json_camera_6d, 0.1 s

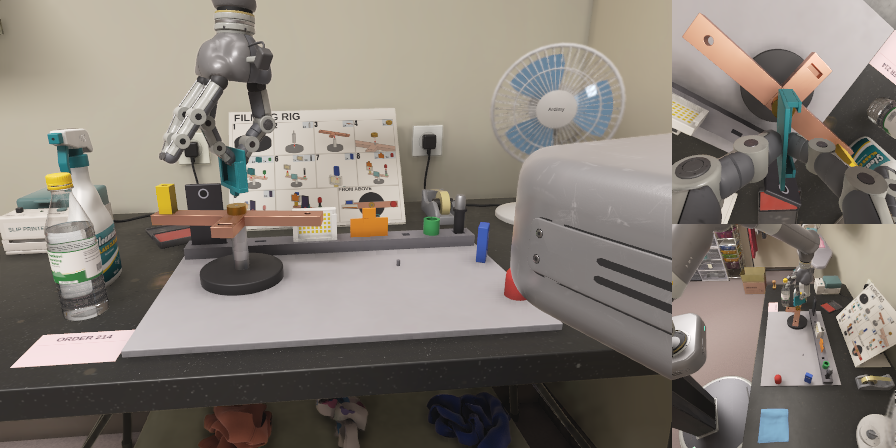R -163 -117 719, -6 97 25, -82 10 -57, 0, tips 0 -12 175, 30 108 170, 0 9 177, -30 97 176. Camera 330, -2 -95 -30
{"arm": {"position": [-0.163, -0.117, 0.719], "rotation": [0.573, 0.239, -0.784, -0.817, 0.098, -0.568], "gripper": 0.000, "thumb": [0.000, -0.012, 0.175], "index": [0.030, 0.108, 0.170], "middle": [0.000, 0.009, 0.177], "ring": [-0.030, 0.097, 0.176]}}

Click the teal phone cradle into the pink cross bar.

{"arm": {"position": [-0.166, -0.109, 0.702], "rotation": [0.806, 0.166, -0.569, -0.591, 0.162, -0.790], "gripper": 0.000, "thumb": [0.000, 0.000, 0.170], "index": [0.030, 0.109, 0.170], "middle": [0.000, -0.011, 0.168], "ring": [-0.030, 0.097, 0.176]}}
